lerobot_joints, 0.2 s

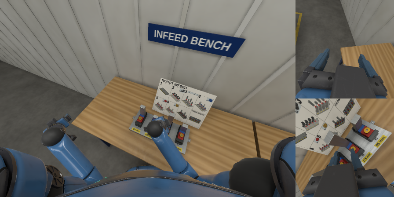R joints -39 -7 130 -40 -110 95, 396 -129 193, 45 -40 -80, -88 -35 -32, 37. L joints 43 -10 138 0 -75 4, 393 508 265, 58 55 -60, 71 -70 5, 94. Torso joints 783. Base. Camera 105 -2 851, 61 -2 -80, -3 -100 0
{"right_j1.pos": -39.3, "right_j2.pos": -7.4, "right_j3.pos": 129.8, "right_j4.pos": -39.6, "right_j5.pos": -110.3, "right_j6.pos": 94.6, "right_grip.pos": 39, "left_j1.pos": 43.0, "left_j2.pos": -9.7, "left_j3.pos": 137.6, "left_j4.pos": -0.1, "left_j5.pos": -74.6, "left_j6.pos": 3.8, "left_grip.pos": 100, "t1.pos": 782.6, "forward.pos": 0.0, "left.pos": 0.0, "turn_left.pos": 0.0}

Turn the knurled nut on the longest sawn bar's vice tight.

{"right_j1.pos": -40.9, "right_j2.pos": -7.5, "right_j3.pos": 133.7, "right_j4.pos": -41.3, "right_j5.pos": -111.1, "right_j6.pos": 93.0, "right_grip.pos": 74, "left_j1.pos": 43.0, "left_j2.pos": -9.7, "left_j3.pos": 137.5, "left_j4.pos": -0.1, "left_j5.pos": -74.6, "left_j6.pos": 3.8, "left_grip.pos": 100, "t1.pos": 782.6, "forward.pos": 0.1, "left.pos": -0.1, "turn_left.pos": 0.0}
